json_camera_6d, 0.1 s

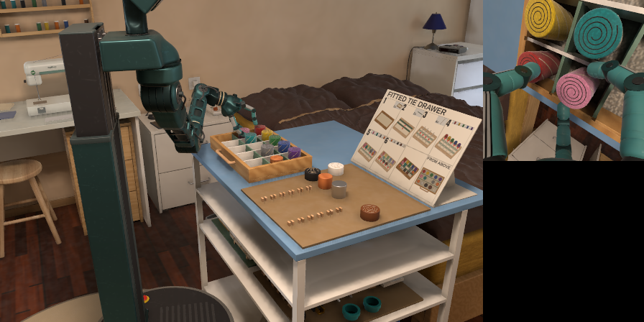R 21 -138 1964, 54 74 41, -83 56 9, 65, tips 0 -41 152, 36 21 152, -35 20 152. Base. Camera 724, -3 -92 -39
{"arm": {"position": [0.021, -0.138, 1.964], "rotation": [0.162, 0.386, -0.908, -0.826, 0.557, 0.089], "gripper": 0.065, "thumb": [0.000, -0.041, 0.152], "index": [0.036, 0.021, 0.152], "middle": [-0.035, 0.020, 0.152]}, "base": [0.000, 0.000, 0.000]}

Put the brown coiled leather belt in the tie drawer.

{"arm": {"position": [0.024, -0.160, 1.949], "rotation": [0.154, 0.391, -0.907, -0.827, 0.553, 0.098], "gripper": 0.066, "thumb": [0.000, -0.041, 0.152], "index": [0.036, 0.021, 0.152], "middle": [-0.036, 0.021, 0.152]}, "base": [0.000, 0.000, 0.000]}
